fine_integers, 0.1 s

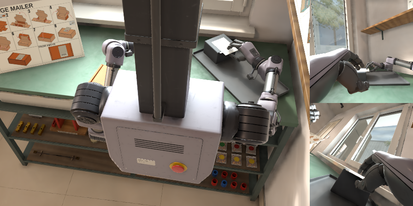R 707 -204 881, 53 67 -52, 41 34 85, 21, tips 15 29 124, 22 64 125, 5 65 125, -11 40 66, -27 37 60. L 503 85 1005, 6 -78 -62, -74 38 -56, 44, tips 15 -17 124, 23 -76 125, 5 -76 125, -13 -77 122, -34 -78 109. Base. Camera -506 -81 1866, 64 14 -76, 19 -98 -2
70730,-20427,88123,9590,23375,13575,2079,1520,2872,12396,2202,6441,12518,500,6462,12476,-1132,4016,6569,-2700,3745,5979,50337,8469,100501,10779,-23544,11750,4449,1455,-1695,12381,2314,-7639,12536,500,-7649,12522,-1347,-7706,12160,-3448,-7762,10930,0,0,0

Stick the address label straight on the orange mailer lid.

70726,-20421,88127,9591,23375,13577,1515,1518,3145,12396,2201,6039,12518,500,6057,12476,-1133,3940,6635,-2701,3742,6025,50357,8452,100487,10777,-23550,11752,4443,1464,-1744,12382,2278,-7649,12533,500,-7574,12522,-1330,-7725,12162,-3423,-7743,10943,-24,19,0
